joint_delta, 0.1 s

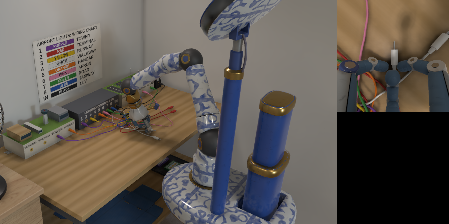R joints 39 37 43 102 -41 69 -77, 470 -113 -1, -20 -24 -95, -19 96 -20, 21, tips 0 -18 132, 15 9 132, 17 -10 95. Torso joints 394. Base. Camera -516 1185 960, 49 -74 -46, -82 -57 4

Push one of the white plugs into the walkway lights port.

R500499500500501500499500t500500500i500499500m500500500 B500500500
